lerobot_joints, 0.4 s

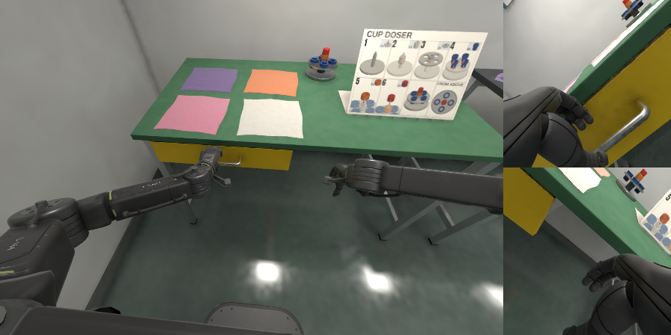R joints 88 56 -115 115 -144 58 -93, 514 -229 817, 0 0 -100, 99 -11 0, 54, tips 13 6 105, 20 73 105, 5 73 105, -9 34 55, -18 33 50. L joints 46 45 -76 102 -12 -56 87, 596 170 800, 49 0 -87, -87 0 -49, 37, tips 13 -15 105, 18 -64 105, 3 -64 105, -10 -64 102, -23 -66 92. Torso joints 674. Base. Head 5 50. Camera 131 6 1340, 64 6 -77, 9 -100 0
{"right_j1.pos": 88.4, "right_j2.pos": 56.0, "right_j3.pos": -115.1, "right_j4.pos": 115.0, "right_j5.pos": -143.8, "right_j6.pos": 58.5, "right_j7.pos": -92.5, "right_grip.pos": 67, "right_thumb_x.pos": 12.6, "right_thumb_y.pos": 5.9, "right_thumb_z.pos": 104.6, "right_index_x.pos": 20.0, "right_index_y.pos": 72.7, "right_index_z.pos": 105.1, "right_middle_x.pos": 5.4, "right_middle_y.pos": 72.8, "right_middle_z.pos": 105.1, "right_ring_x.pos": -8.6, "right_ring_y.pos": 33.9, "right_ring_z.pos": 55.4, "right_little_x.pos": -17.7, "right_little_y.pos": 32.9, "right_little_z.pos": 49.9, "left_j1.pos": 46.4, "left_j2.pos": 44.7, "left_j3.pos": -75.7, "left_j4.pos": 102.4, "left_j5.pos": -12.1, "left_j6.pos": -55.8, "left_j7.pos": 86.6, "left_grip.pos": 46, "left_thumb_x.pos": 12.9, "left_thumb_y.pos": -14.6, "left_thumb_z.pos": 104.5, "left_index_x.pos": 17.6, "left_index_y.pos": -64.0, "left_index_z.pos": 105.5, "left_middle_x.pos": 3.4, "left_middle_y.pos": -64.5, "left_middle_z.pos": 105.3, "left_ring_x.pos": -10.4, "left_ring_y.pos": -64.4, "left_ring_z.pos": 102.2, "left_little_x.pos": -23.1, "left_little_y.pos": -66.2, "left_little_z.pos": 92.0, "t1.pos": 673.9, "forward.pos": 0.0, "left.pos": 0.0, "turn_left.pos": 0.0, "pan.pos": 5.0, "tilt.pos": 50.0}

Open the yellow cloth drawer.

{"right_j1.pos": 88.4, "right_j2.pos": 56.0, "right_j3.pos": -115.1, "right_j4.pos": 115.0, "right_j5.pos": -143.8, "right_j6.pos": 58.5, "right_j7.pos": -92.5, "right_grip.pos": 68, "right_thumb_x.pos": 12.7, "right_thumb_y.pos": 6.3, "right_thumb_z.pos": 104.6, "right_index_x.pos": 20.4, "right_index_y.pos": 73.6, "right_index_z.pos": 104.9, "right_middle_x.pos": 5.4, "right_middle_y.pos": 72.6, "right_middle_z.pos": 105.0, "right_ring_x.pos": -8.6, "right_ring_y.pos": 33.9, "right_ring_z.pos": 55.4, "right_little_x.pos": -18.1, "right_little_y.pos": 33.1, "right_little_z.pos": 49.6, "left_j1.pos": 46.3, "left_j2.pos": 44.2, "left_j3.pos": -75.7, "left_j4.pos": 101.4, "left_j5.pos": -12.9, "left_j6.pos": -55.3, "left_j7.pos": 87.0, "left_grip.pos": 46, "left_thumb_x.pos": 13.1, "left_thumb_y.pos": -14.3, "left_thumb_z.pos": 104.5, "left_index_x.pos": 17.6, "left_index_y.pos": -64.1, "left_index_z.pos": 105.6, "left_middle_x.pos": 3.5, "left_middle_y.pos": -64.6, "left_middle_z.pos": 105.4, "left_ring_x.pos": -10.5, "left_ring_y.pos": -64.3, "left_ring_z.pos": 102.2, "left_little_x.pos": -23.1, "left_little_y.pos": -66.1, "left_little_z.pos": 92.0, "t1.pos": 673.9, "forward.pos": 0.0, "left.pos": 0.0, "turn_left.pos": 0.0, "pan.pos": 5.1, "tilt.pos": 50.0}
